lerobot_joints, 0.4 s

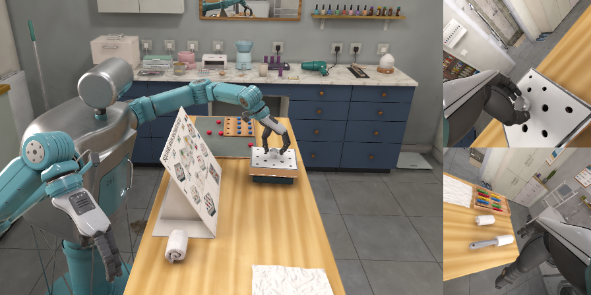R joints 143 84 -80 95 -106 105 -148, 465 -552 1072, 0 0 -100, 87 -50 0, 96, tips 15 -12 123, 21 106 124, 4 106 125. L joints 121 44 -92 82 74 -71 43, 694 273 936, -1 0 -100, -100 -5 1, 38, tips 15 -20 124, 21 -74 125, 4 -72 125. Torso joints 136. Base. Camera 836 -1047 1588, -23 87 -44, 97 26 1
{"right_j1.pos": 143.0, "right_j2.pos": 84.4, "right_j3.pos": -80.3, "right_j4.pos": 95.4, "right_j5.pos": -106.5, "right_j6.pos": 104.8, "right_j7.pos": -148.2, "right_grip.pos": 100, "right_thumb_x.pos": 15.0, "right_thumb_y.pos": -12.0, "right_thumb_z.pos": 123.1, "right_index_x.pos": 21.2, "right_index_y.pos": 105.6, "right_index_z.pos": 124.3, "right_middle_x.pos": 4.0, "right_middle_y.pos": 106.3, "right_middle_z.pos": 125.3, "left_j1.pos": 121.1, "left_j2.pos": 44.3, "left_j3.pos": -92.3, "left_j4.pos": 82.0, "left_j5.pos": 74.3, "left_j6.pos": -71.0, "left_j7.pos": 43.1, "left_grip.pos": 40, "left_thumb_x.pos": 15.3, "left_thumb_y.pos": -19.8, "left_thumb_z.pos": 124.3, "left_index_x.pos": 21.4, "left_index_y.pos": -73.6, "left_index_z.pos": 125.0, "left_middle_x.pos": 4.0, "left_middle_y.pos": -72.0, "left_middle_z.pos": 125.1, "t1.pos": 136.3, "forward.pos": 0.0, "left.pos": 0.0, "turn_left.pos": 0.0}

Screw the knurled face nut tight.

{"right_j1.pos": 142.9, "right_j2.pos": 84.4, "right_j3.pos": -80.3, "right_j4.pos": 95.4, "right_j5.pos": -106.4, "right_j6.pos": 104.7, "right_j7.pos": -148.2, "right_grip.pos": 100, "right_thumb_x.pos": 15.0, "right_thumb_y.pos": -12.0, "right_thumb_z.pos": 123.1, "right_index_x.pos": 21.2, "right_index_y.pos": 105.6, "right_index_z.pos": 124.3, "right_middle_x.pos": 4.0, "right_middle_y.pos": 106.3, "right_middle_z.pos": 125.3, "left_j1.pos": 123.6, "left_j2.pos": 28.5, "left_j3.pos": -98.6, "left_j4.pos": 70.2, "left_j5.pos": 66.8, "left_j6.pos": -96.6, "left_j7.pos": 92.0, "left_grip.pos": 28, "left_thumb_x.pos": 15.3, "left_thumb_y.pos": -26.0, "left_thumb_z.pos": 124.3, "left_index_x.pos": 21.5, "left_index_y.pos": -67.6, "left_index_z.pos": 125.5, "left_middle_x.pos": 4.0, "left_middle_y.pos": -67.1, "left_middle_z.pos": 125.1, "t1.pos": 136.8, "forward.pos": 0.0, "left.pos": 0.0, "turn_left.pos": 0.0}
